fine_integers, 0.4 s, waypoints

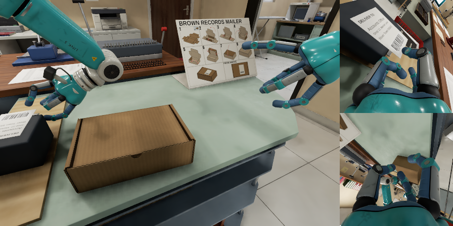R 520 -78 911, 26 63 -74, -92 38 0, 10, tips 0 -12 123, 39 0 123, 0 12 123, -95 0 108. L 405 461 824, -61 66 -43, -21 39 90, 36, tips 0 25 123, -17 0 87, 0 -25 123, -53 0 123. Base. Head 17 33. Camera 162 26 1050, 80 24 -55, 29 -96 0
52019,-7833,91084,-13741,20555,5389,983,0,-1168,12306,3945,0,12296,0,1156,12289,-9548,0,10834,40463,46113,82368,7310,-22209,-13428,3620,0,2470,12320,-1658,0,8731,0,-2489,12328,-5306,0,12312,0,0,0,2971,5812

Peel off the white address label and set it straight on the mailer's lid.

52017,-7839,91088,-13741,20553,5386,976,0,-1240,12286,3954,0,12301,0,1102,12369,-9528,0,10851,39392,47143,82419,7469,-22196,-13411,3618,0,2472,12383,-1663,0,8712,0,-2520,12348,-5313,0,12305,0,2,-3,2966,5814
